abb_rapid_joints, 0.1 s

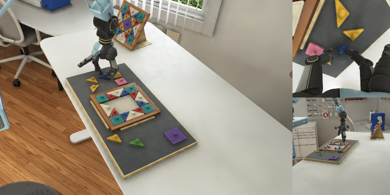R joints -14 45 10 110 -8 26 -97, 623 247 56, -3 5 -100, -58 81 6, 20, tips 0 -22 176, 30 124 157, 0 21 178, -30 125 157. Torso joints 622. Base. Camera 229 -751 822, 42 63 -65, 87 -49 8
MoveAbsJ [-14.0,44.7,10.2,110.2,-8.5,26.3,-96.6], vmax, fine, tool0;
g_MoveTo 19.8;
Set_thumb [0.0,-22.4,175.7];
Set_index [30.3,124.4,157.3];
Set_middle [0.0,20.7,178.5];
Set_ring [-30.3,124.7,157.1];
Set_torso [622.2];
Set_base [0.0,0.0,0.0];

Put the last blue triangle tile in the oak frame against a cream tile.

MoveAbsJ [-13.9,44.9,10.3,110.1,-8.4,26.3,-96.7], vmax, fine, tool0;
g_MoveTo 14.8;
Set_thumb [0.0,-19.2,176.0];
Set_index [30.3,124.5,157.2];
Set_middle [0.0,16.7,178.0];
Set_ring [-30.3,124.6,157.2];
Set_base [-0.1,0.0,0.0];
